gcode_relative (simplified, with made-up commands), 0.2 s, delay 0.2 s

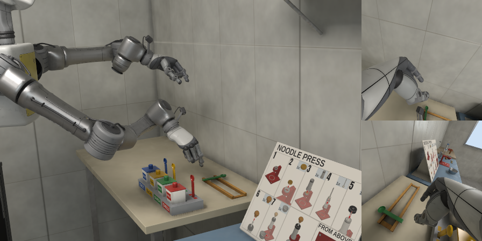R 711 -80 107, 31 15 -94, 41 -91 -1, 24, tips 14 23 134, 16 79 135, 6 47 80, -11 43 71. L 684 40 400, 55 -46 -70, -65 -76 0, 17, tips 15 -27 134, 16 -74 135, 7 -47 80, -11 -43 71. Base. Camera 543 -1687 612, 7 98 -21, 99 -8 -6

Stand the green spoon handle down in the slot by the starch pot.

T1 G91 G1 X13.0 Y14.2 Z-19.6 A-1.0 B1.0 C-1.6 S23.9
T2 G91 G1 X0.0 Y0.6 Z0.0 A0.0 B0.0 C0.0 S16.7
